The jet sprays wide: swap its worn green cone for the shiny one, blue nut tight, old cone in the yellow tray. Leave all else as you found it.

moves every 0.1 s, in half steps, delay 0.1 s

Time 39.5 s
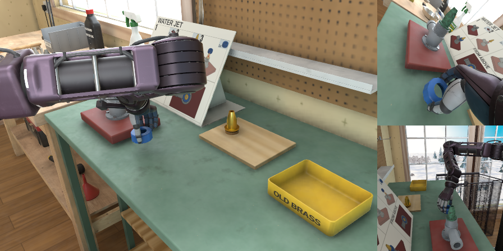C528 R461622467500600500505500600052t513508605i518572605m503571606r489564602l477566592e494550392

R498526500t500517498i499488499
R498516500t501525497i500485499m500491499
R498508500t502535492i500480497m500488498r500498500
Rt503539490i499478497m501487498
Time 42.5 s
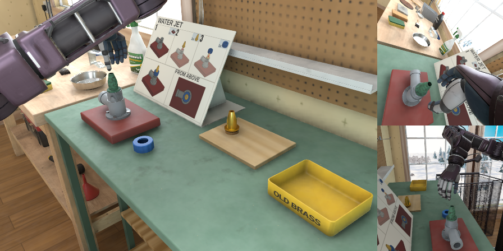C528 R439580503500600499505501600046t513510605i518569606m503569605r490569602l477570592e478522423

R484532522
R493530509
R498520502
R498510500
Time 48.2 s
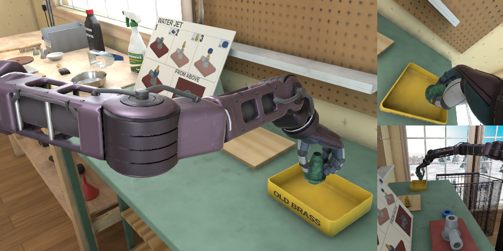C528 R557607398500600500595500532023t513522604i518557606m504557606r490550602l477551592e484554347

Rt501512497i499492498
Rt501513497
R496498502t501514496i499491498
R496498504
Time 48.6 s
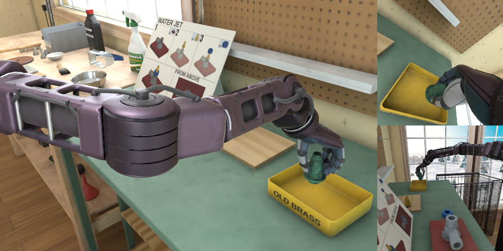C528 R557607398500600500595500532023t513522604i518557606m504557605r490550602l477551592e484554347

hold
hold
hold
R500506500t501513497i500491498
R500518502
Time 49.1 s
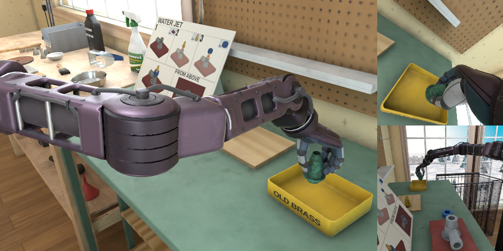C528 R557607399500600500595500532023t513522604i517557606m504557605r490550602l477551592e484554347

R500536502
R500548504
R500548502t501511497i499492498m500496499
R498542502i499493498
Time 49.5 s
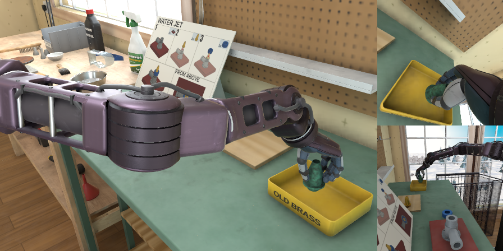C528 R558613399500600500595500532023t513522604i518557606m504557605r490550602l477551592e485553349

R498532500t501510497
R498524500t501510498
R498518500t501511497
R496514500t501514497i500492498m500495499
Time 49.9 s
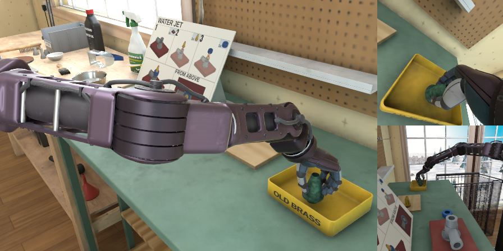C528 R558620399500600500595500532023t513521604i518557606m503557605r490550602l477551592e487553351

R496506502
hold
R498500500t500512497
Rt500510497i499493498m500496498
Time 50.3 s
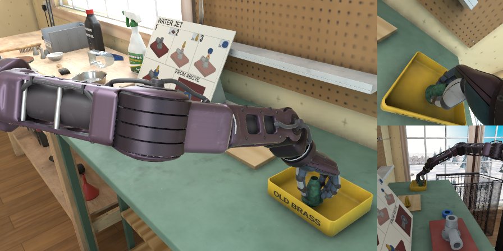C528 R558622399500600500595500532023t513522604i518557606m503557606r490550602l477551592e487553352

Rt500509498
Rt500505499i500497499m500498499
Rt500501500i501500500m500500501
R498500500500502500500t500498500i500502500m500502501r500502500l500502500
Rt500496500i500504500m500504500r500505500l500505500
R496496502t500490500i500510500m500511499r500516500l500516500
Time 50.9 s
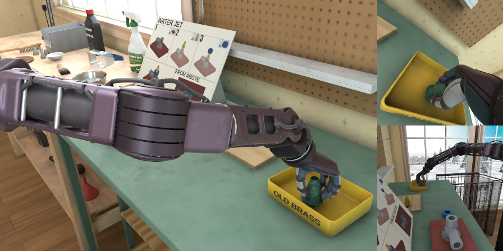C528 R558622399500600500595500531026t513520605i518559606m503558606r490551602l477552592e487553352

R496484502t500490500i500510500m501511499
R496472500500498500500t500493500m501507500l500511500
R498462500i499502500r500506500l500506500
R496446502
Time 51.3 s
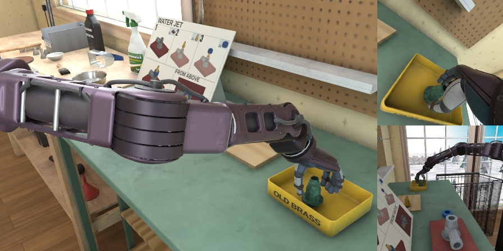C528 R558619399500600500595500532046t513510605i518569606m504569605r490566602l477568592e487553351

R495428509
R486420525500496500500
R477428549500492500500
R463446578500486500500
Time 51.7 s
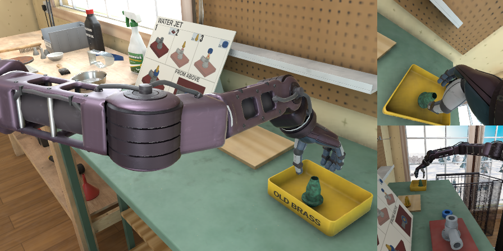C528 R556606402500600500594500533047t513509605i517569606m504569606r490569603l477571592e485553348

R454466603500478500500
R445484620500472500500t500501500
R442494628500466500500
R442498626500464500500
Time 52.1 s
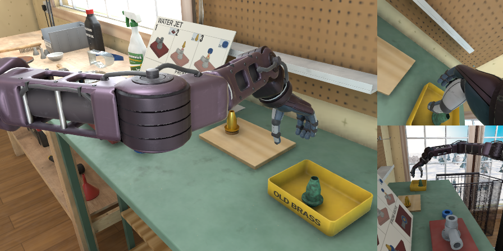C528 R548600422500600500588500547046t513510605i517569606m504569606r490569603l477571592e488550354

R442498626500462500500
R440498626500462500500
R440498626500464500500
R442500624500466500500
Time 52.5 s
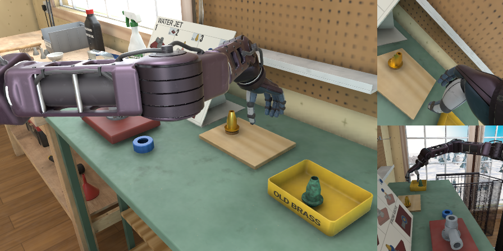C528 R537600447500600500574500568046t513510605i517569606m504569606r490569603l477571592e492547367

R445500620500468500500
R450504607502474500500e502488586
R457510591502482500500e499496576
R466516568502488500500e498504560
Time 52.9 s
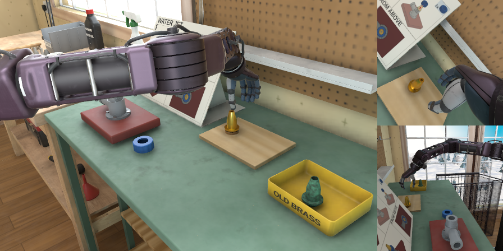C528 R527601469500600500559500581046t513510605i517569606m504569606r490569603l477571592e494545385

R478524542500492500500e496508539
R486528523
R493524509
R496516502
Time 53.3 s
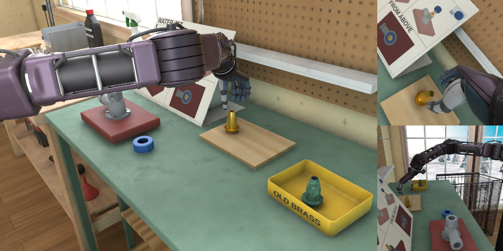C528 R524606477500600500555500584046t513510605i517569606m504569606r490569603l477571592e493546394

R498508498
hold
hold
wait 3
R498498498
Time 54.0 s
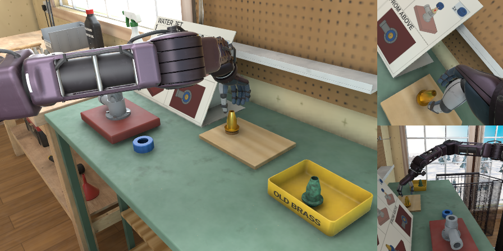C528 R524607477500600500555500583046t513510605i517569606m504569606r490569603l477571592e493547395

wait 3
R496508498t500504500i500498500m500499500r500498500l500498500
R498518500t501511499i500495499m500497499
R498534500t500505500i500498500m500498500
R498544500t500498500
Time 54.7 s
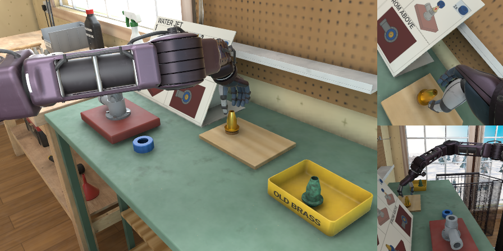C528 R524609477500600500555500583040t513514604i517566605m504568605r490567603l477569592e493548395

R498546500
R498538500t500504500i500494500m500494500r500494500l500496500
R498528498t500507500i500489500m500488500r500489500l500490500
R496520498t500504499i500498499m500498499r500494499l500494500
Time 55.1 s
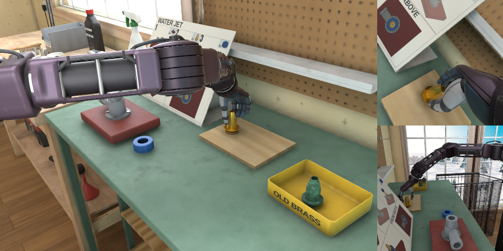C528 R524617477500600500555500583038t513514605i517565606m504566606r490566603l477568592e493551397

Rt501517496i500492498m500496498r500495499l500494500
R498504500t503528490i500486496m500495498
Rt504535484i499480494m500490497r500497500l500496500
Ri499479493m500490497
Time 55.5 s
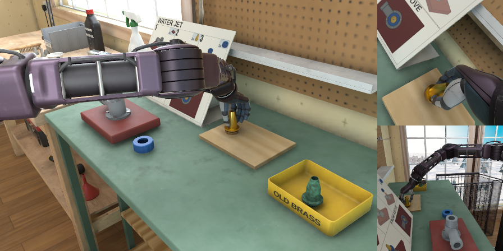C528 R524620477500600500555500583022t513525603i518559605m504560604r490557602l477559592e493553397

Ri499477492m500488496r500497500l500497500
hold
Rt503529486
R498492500t503527488i499479493m501489497
